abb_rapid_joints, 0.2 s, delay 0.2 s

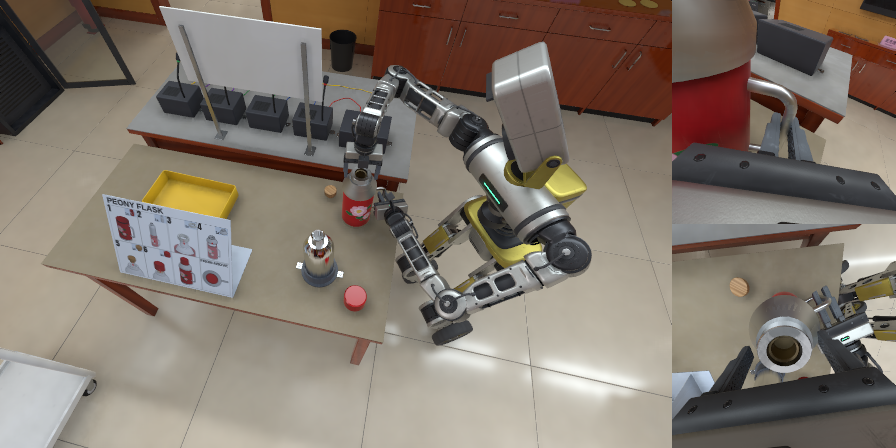R joints 101 68 -89 120 99 -98 165, 368 -281 257, 0 0 -100, -92 40 0, 90. L joints 51 1 -93 88 -101 18 -30, 269 -274 110, -14 -93 -34, -99 15 0, 12. Torso joints 366. Base. Camera 702 365 1089, -19 -50 -85, -94 33 2
T_ROB_R: MoveAbsJ [100.5,68.5,-88.5,119.6,98.8,-97.9,165.3], vmax, fine, tool0;
T_ROB_R: g_MoveTo 90.0;
T_ROB_L: MoveAbsJ [51.2,0.6,-92.6,88.1,-100.7,18.4,-30.0], vmax, fine, tool0;
T_ROB_L: g_MoveTo 11.7;
Set_torso [365.7];
Set_base [0.0,0.0,0.0];

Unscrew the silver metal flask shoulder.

T_ROB_R: MoveAbsJ [100.5,68.5,-88.5,119.6,98.8,-97.9,165.5], vmax, fine, tool0;
T_ROB_R: g_MoveTo 50.0;
T_ROB_L: MoveAbsJ [51.2,0.7,-92.6,88.1,-100.9,18.4,-29.9], vmax, fine, tool0;
T_ROB_L: g_MoveTo 0.0;
